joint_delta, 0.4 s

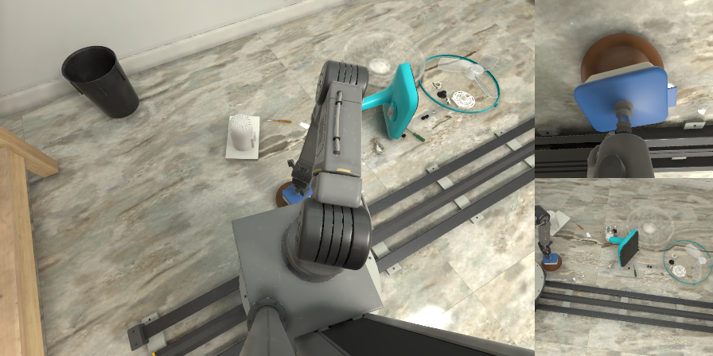R joints 25 79 5 116 19 -16 -64, 328 -90 97, 0 0 -100, 35 -94 0, 0. Torso joints 25. Base. Camera -2 136 1057, 40 -11 -91, -27 -96 0

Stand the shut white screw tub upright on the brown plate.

R497507500496503499485500 T498 B500500500
